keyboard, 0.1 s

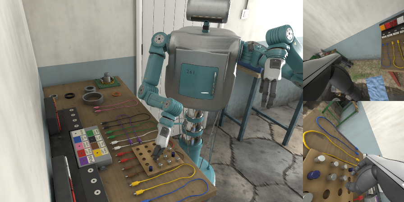R 36 678 736, -34 94 3, -17 -3 -99, 12, tips 15 28 124, 16 66 125, 6 44 74. L 413 363 705, 0 100 0, 30 0 95, 96, tips 15 12 123, 21 -106 124, 4 -106 125. Base. Camera 1578, 1 49 87, 100 -3 0

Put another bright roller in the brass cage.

R> d2 f5
